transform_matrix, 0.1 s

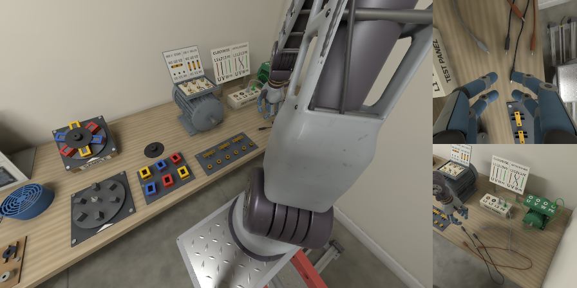R 613 -336 105, 9 -14 -99, -98 18 -12, 23, tips 19 -20 147, 18 20 146, -18 20 147, -18 -20 146. Base. Camera 293 148 525, 53 -35 -78, -55 -84 0
matrix: -0.195 -0.977 0.090 0.613 -0.973 0.181 -0.145 -0.336 0.125 -0.116 -0.985 0.105; gripper: 0.023; thumb: 0.019 -0.020 0.147; index: 0.018 0.020 0.146; middle: -0.018 0.020 0.147; ring: -0.018 -0.020 0.146
base: 0.000 0.000 0.000

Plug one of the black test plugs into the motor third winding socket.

matrix: -0.282 -0.959 0.019 0.608 -0.957 0.280 -0.069 -0.335 0.061 -0.037 -0.997 0.104; index: 0.018 0.019 0.146
